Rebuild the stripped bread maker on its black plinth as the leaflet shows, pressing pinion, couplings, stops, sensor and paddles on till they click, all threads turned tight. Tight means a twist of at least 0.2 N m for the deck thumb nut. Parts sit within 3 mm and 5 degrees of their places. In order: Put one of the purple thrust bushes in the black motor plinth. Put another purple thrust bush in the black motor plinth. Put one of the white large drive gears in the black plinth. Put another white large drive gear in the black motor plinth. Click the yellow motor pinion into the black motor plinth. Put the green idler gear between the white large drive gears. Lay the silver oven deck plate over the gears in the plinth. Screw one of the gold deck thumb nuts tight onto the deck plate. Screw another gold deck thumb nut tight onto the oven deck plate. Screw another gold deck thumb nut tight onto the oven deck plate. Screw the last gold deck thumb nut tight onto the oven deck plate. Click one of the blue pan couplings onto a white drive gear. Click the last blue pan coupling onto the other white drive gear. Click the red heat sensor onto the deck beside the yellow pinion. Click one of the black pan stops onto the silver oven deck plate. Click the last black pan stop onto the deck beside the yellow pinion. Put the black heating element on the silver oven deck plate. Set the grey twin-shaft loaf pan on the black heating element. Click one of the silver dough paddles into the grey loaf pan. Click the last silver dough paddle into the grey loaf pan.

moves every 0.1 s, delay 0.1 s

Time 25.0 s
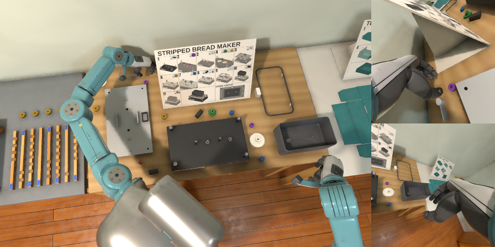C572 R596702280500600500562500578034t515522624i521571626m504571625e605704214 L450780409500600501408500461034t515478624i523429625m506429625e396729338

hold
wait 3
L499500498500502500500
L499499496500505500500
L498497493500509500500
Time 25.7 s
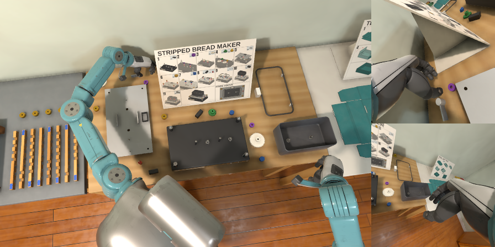C572 R596702280500600500562500578034t515522624i521571626m504571625e605704214 L449780408500600500407500463034t515478624i523429625m506429625e396729338

L498496491500512500500e500496500
L497495490500513500500
L497496491499512500500
L498502493499509500500
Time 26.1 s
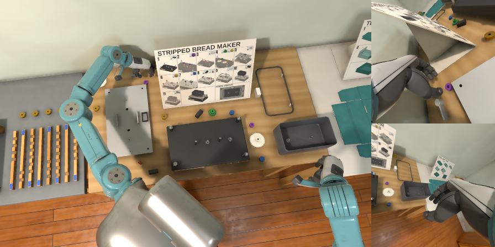C572 R596702280500600500562500578034t515522624i521571626m504571625e605704214 L448778405500600501402500479034t515478624i523429625m506429625e396728338

L499507496499505500500
L500506498500502500500
L500503500
hold
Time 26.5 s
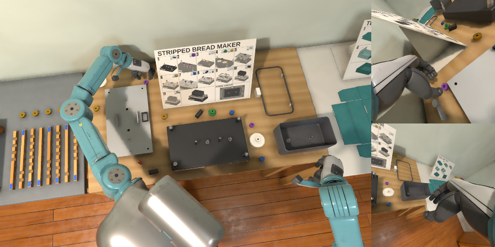C572 R596702280500600500562500578034t515522624i521571626m504571625e605704214 L448780403500600500401500486034t515478624i523429625m506429625e396729338

hold
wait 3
L500507500
L500515500
L500522500
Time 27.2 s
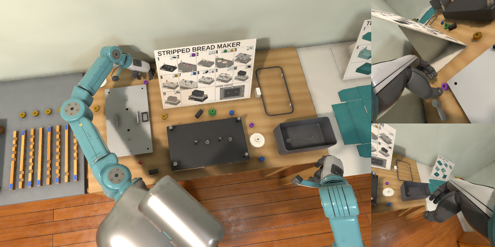C572 R596702280500600500562500578034t515522624i521571626m504571625e605704214 L448782403500600500401500486034t515478624i523429625m506429625e397730338

L500524500
L499519500
L500511500
L500505500
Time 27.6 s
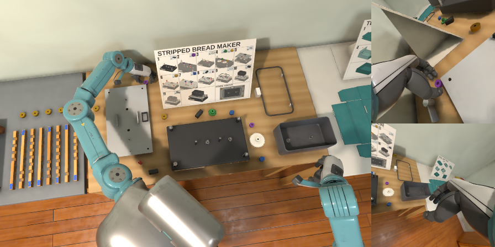C572 R596702280500600500562500578034t515522624i521571626m504571625e605704214 L448791403500600500401500486034t515478624i523429625m506429625e398732338

hold
L500500500
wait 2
Lt500496500i500504500m500504500
hold
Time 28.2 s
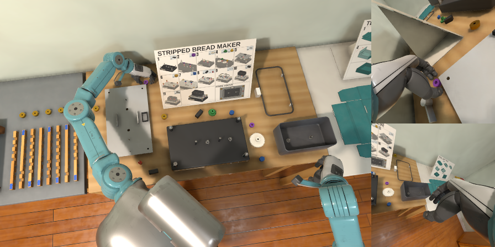C572 R596702280500600500562500578034t515522624i521571626m504571625e605704214 L448791403500600500401500486034t515477624i523429625m506429625e398732338

Li500504500m500504500
Lt500497500i500504500m500504500
Lt500497500i500504500m500504500
Li500504500m500504500
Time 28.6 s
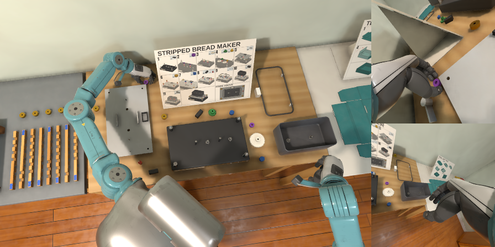C572 R596702280500600500562500578034t515522624i521571626m504571625e605704214 L448791403500600500401500486024t515473624i523434625m506435625e398732338

Lt500497500i500504500m500504500
Lt500497500i500504500m500504500
Lt500497500i500504500m500504500
Lt500502500i500504500m500499500
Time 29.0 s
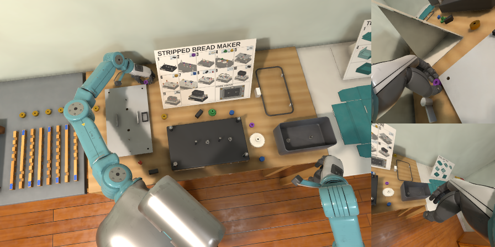C572 R596702280500600500562500578034t515522624i521571626m504571625e605704214 L448791403500600500401500486017t515471624i523439625m506439625e398732338

Lt500501500i500501500m501500500
Lt500494499i500501499m500502499
Lt501489498i500503499m500505499
Lt501494499i500502499m500503499
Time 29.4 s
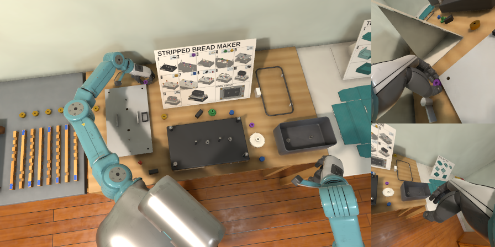C572 R596702280500600500562500578034t515522624i521571626m504571625e605704214 L448791403500600500401500486016t515470624i524440625m506439625e398732338

L500495500t500494498i499503499m500504498
L500488500t500493498i499504499m500505498
L500475500t500492498
L500462500
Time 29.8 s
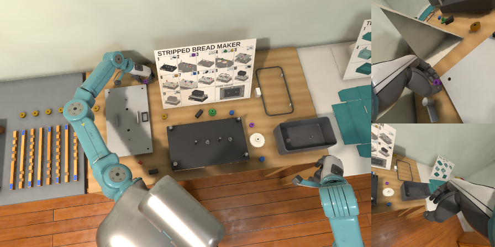C572 R596702280500600500562500578034t515522624i521571626m504571625e605704214 L448788403500600500401500486014t515470624i523441625m506439625e397731338

L500452500t500491498
L500447500
L500445500
L500445500m499506498e507486506
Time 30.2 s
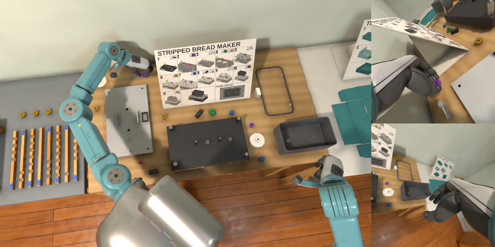C572 R596702280500600500562500578034t515522624i521571626m504571625e605704214 L448767403500600500401500486014t515469624i524441625m507439625e397726338

L500445500t501490497i499505498e510485507
L500445500t501489497m500507497e513485508
L501446499t501488497e516481510
L503446497500501500500
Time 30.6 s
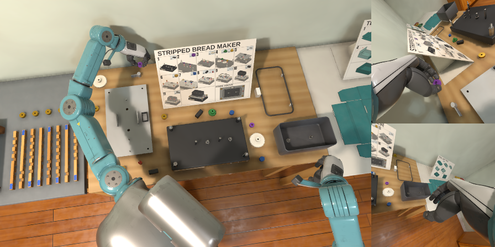C572 R596702280500600500562500578034t515522624i521571626m504571625e605704214 L448744403500600500401500486014t515469624i523441625m506440625e402719341

L510457487500503500500
L520476473499505500500
L528495464500507500500
L531510460500508500500
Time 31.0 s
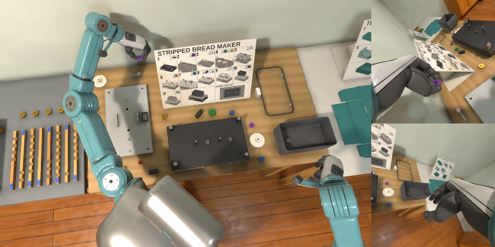C572 R596702280500600500562500578034t515522624i521571626m504571625e605704214 L454729395500600500400500491014t515469624i523441625m507440625e402717341

L531518458499508500500
L531521458499508500500
L532521458499508499500
L532520458499508499500
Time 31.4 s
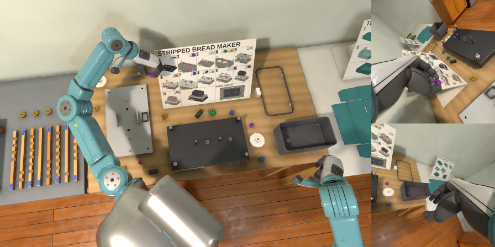C572 R596702280500600500562500578034t515522624i521571626m504571625e605704214 L466736378499600501400499502014t515469624i523441625m507440625e397720338

L531520459499508499500
L532521459499508499500e501502501
L532521458499508499500e503501502
L532520458500508499500
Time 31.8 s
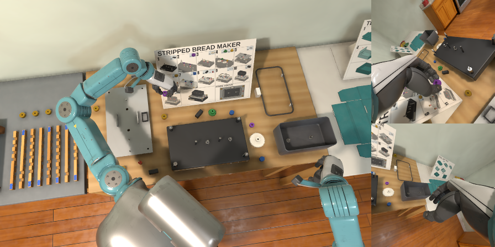C572 R596702280500600500562500578034t515522624i521571626m504571625e605704214 L479744361499600500401499514014t515469624i523441625m507440625e397722338

L532520458500508499500
L532521458499508500500
L531520459499508500500
L531520459499508499500
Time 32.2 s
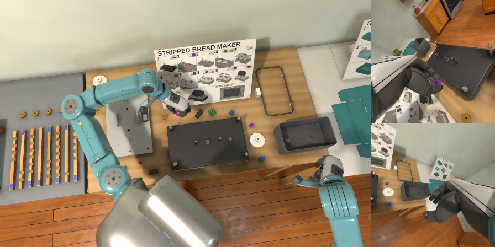C572 R596702280500600500562500578034t515522624i521571626m504571625e605704214 L493753343499600500403499525014t515469624i523441625m507440625e404724343

L530519460500508499500e526503512
L529518461500508500500e529504513
L524516469500506499500
L515515480499504499500
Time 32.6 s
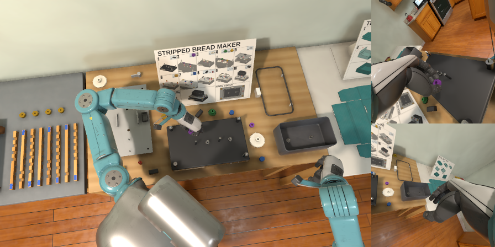C572 R596702280500600500562500578034t515522624i521571626m504571625e605704214 L505761326499600500407499536014t515469624i523441625m507440625e415726348

L507511490
hold
hold
hold
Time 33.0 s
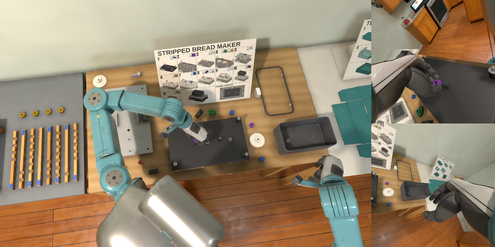C572 R596702280500600500562500578034t515522624i521571626m504571625e605704214 L508764322500600500407500538014t515469624i523441625m507440625e417728348

hold
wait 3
L500501499501500500500
L500502498503500500500
L500503498504500500500
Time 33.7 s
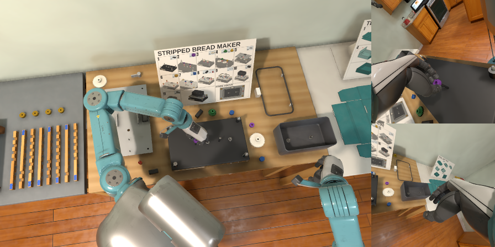C572 R596702280500600500562500578034t515522624i521571626m504571625e605704214 L508765322500600501407500538014t515469624i523441625m507440625e417728348

L500505499
L500506500
L500506500t500488496i500503499m499507497
L500505500
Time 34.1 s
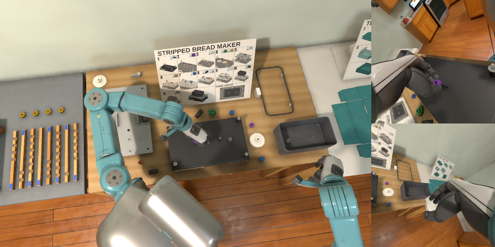C572 R596702280500600500562500578034t515522624i521571626m504571625e605704214 L508767322500600503407499538014t515469624i524441625m507440625e417728348

L500505500
L500506500
L500506500
L500505500
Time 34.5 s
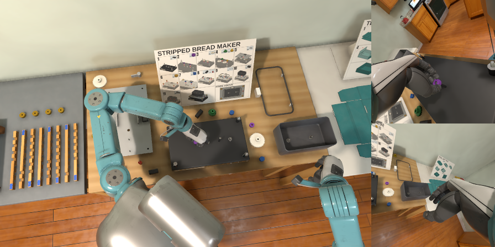C572 R596702280500600500562500578034t515522624i521571626m504571625e605704214 L508769322500600503407499538013t515469624i524441625m506440625e417729348

L500505500
L500506500
L500506500
L500506500
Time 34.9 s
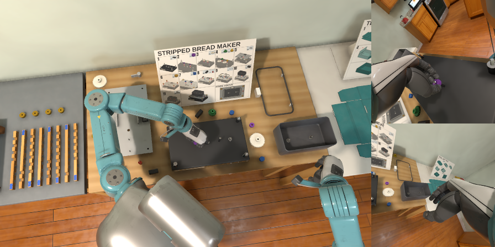C572 R596702280500600500562500578034t515522624i521571626m504571625e605704214 L508772322500600503407499538013t515469624i524441625m506440625e417730348

L500505500
L501505500
L501506500
L500506500
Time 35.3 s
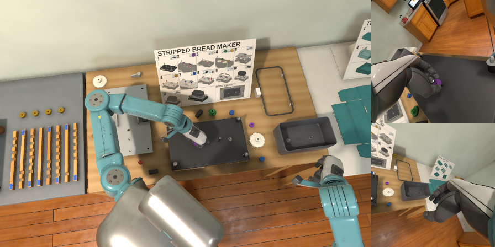C572 R596702280500600500562500578034t515522624i521571626m504571625e605704214 L508774322500600503407499538013t515469624i524441625m506440625e417731348

L500505500
L500505500
L500506500
L500506500
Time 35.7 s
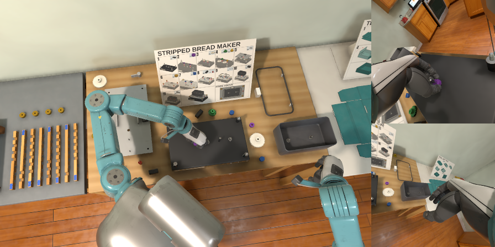C572 R596702280500600500562500578034t515522624i521571626m504571625e605704214 L508776322500600503407499538013t515469624i524441625m506440625e416732347

L500506500
L500506500
L500505500
L501504500
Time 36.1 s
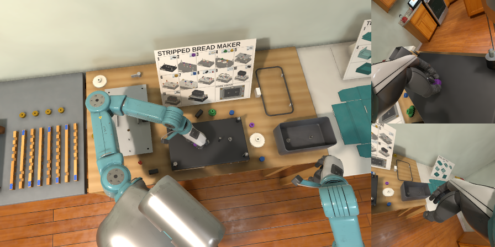C572 R596702280500600500562500578034t515522624i521571626m504571625e605704214 L508779322500600503407499538013t515469624i524441625m506440625e416733347

hold
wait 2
L500500500t500494499i499502500m500503499
L500499500t500499500i500499500m500500501
Lt500501500m500499500
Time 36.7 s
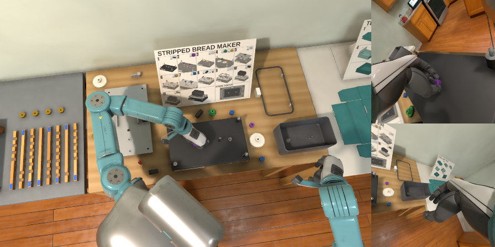C572 R596702280500600500562500578034t515522624i521571626m504571625e605704214 L508779322500600503407499538015t515470624i524441625m506440625e416734347

Lt500501500i500498500m500498500
Lt500502500i500498500m500498499
Lt500502500i500497500m500497500
Lt500505500i500494500m500494500
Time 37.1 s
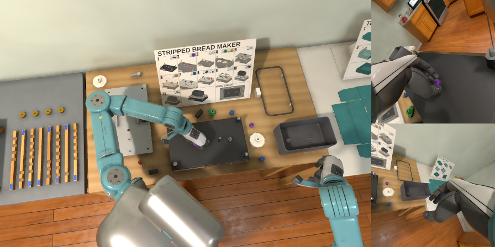C572 R596702280500600500562500578034t515522624i521571626m504571625e605704214 L508779322500600503407499538019t515472624i524438625m506437625e416733347

Lt500503500i500494500
Lt500501500
Rt500499500i500502500
Rt500492501i501510501m500505501
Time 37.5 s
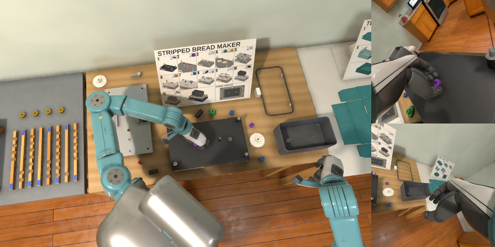C572 R596702280500600500562500578034t515522624i521571626m504571625e605704214 L508779322500600503407499538027t515475624i524433625m506432625e416733347

Rt500480501i502522501m501517502
Rt500471499i502529499m502528501
Rt500473497m502528499
Ri501513497m501519498 Li500499500
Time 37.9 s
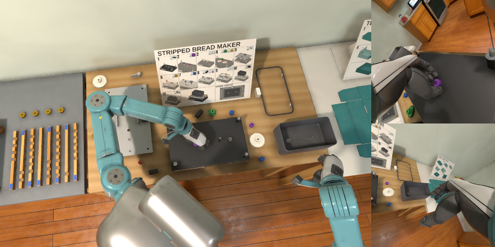C572 R596702280500600500562500578089t515495624i523600626m506598627e605704214 L508779322500600503407499538027t515474624i524432625m506432625e416733347

hold
hold
hold
hold
R498506505t500506502i500496501m500498500e501499497 L500492500
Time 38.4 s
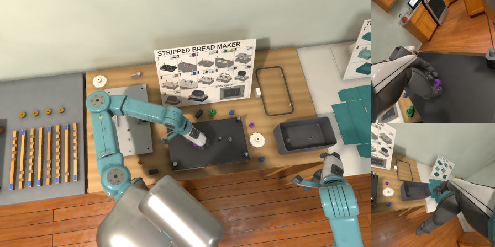C572 R596702280500600500562500578096t515488623i524606624m506606625e605704214 L508779322500600503407499538028t515474624i524432625m506432625e416733347

R496513511500499500500t500514502i500488501m500492500e501498497 L500483500
R493522519500497500500t500517501i500484501m500488500e500497497 L498472502499500500500e501495500
R491529527500496500500t500513500i500486500m500488500e499498499 L494465505e496483500
R490535532500496500500t500510500i500487500m500488500e499503509 L484466514
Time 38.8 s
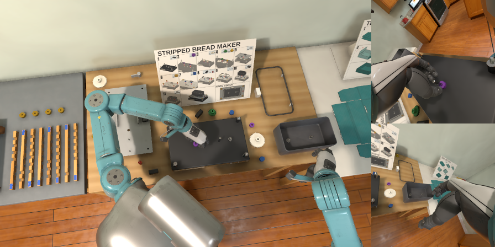C572 R593711287500600500559500580073t515504624i524590625m506595625e605703213 L507768323500600503407499538028t515474624i524432625m506432625e416729347

R488538534500496500500t500512500i500487500m500488500e500511515 L474472522
R487539535501496500500t500514500i500487500m500488500 L466483528499500500500
R488539535501496500500t500512500i500490500m500488500 L462493531
R489538535500496500500t500508500i500496500m500488500 L461498532499500501500
